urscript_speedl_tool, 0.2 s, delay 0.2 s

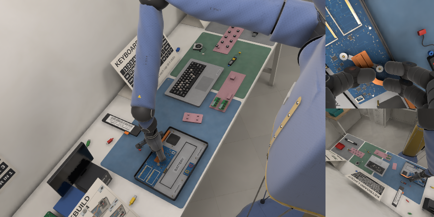R -199 1214 736, 0 100 8, -43 -7 90, 12, tips 0 -18 159, 15 17 160, -15 16 160. Base. Camera 1239, -11 77 63, 99 14 0

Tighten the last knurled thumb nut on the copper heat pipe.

speedl(in_tool([-0.006, 0.010, 0.005, -0.08, 0.06, -0.83]), a=5)
rq_move(234)
set_thumb([0.000, 0.000, 0.000])
set_index([0.000, 0.000, 0.000])
set_middle([0.000, 0.000, 0.000])
set_base([0.000, 0.000, 0.00])
